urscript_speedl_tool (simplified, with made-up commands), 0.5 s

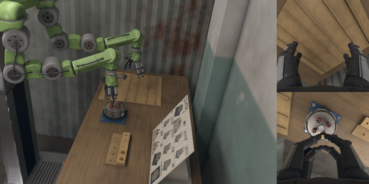R -94 843 1334, 0 100 -1, 34 0 -94, 5, tips 18 -10 146, 18 11 146, -18 7 146, -18 -4 146. L 35 853 1700, 0 100 0, -64 0 77, 126, tips 18 76 146, 18 -76 146, -18 -71 147, -18 72 147. Base. Camera 975, 4 51 86, 100 -8 0

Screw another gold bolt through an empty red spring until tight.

right: speedl(in_tool([0.007, -0.048, 0.026, 0.00, -0.01, -0.48]), a=5)
right: rq_move(255)
right: set_thumb([0.000, 0.000, 0.000])
right: set_index([0.000, 0.000, 0.000])
right: set_middle([0.000, 0.000, 0.000])
right: set_ring([0.000, 0.000, 0.000])
left: speedl(in_tool([-0.001, 0.000, 0.000, 0.00, 0.00, 0.00]), a=5)
left: rq_move(0)
left: set_thumb([0.000, 0.000, 0.000])
left: set_index([0.000, 0.000, 0.000])
left: set_middle([0.000, 0.000, 0.000])
left: set_ring([0.000, 0.000, 0.000])
set_base([0.000, 0.000, 0.000])
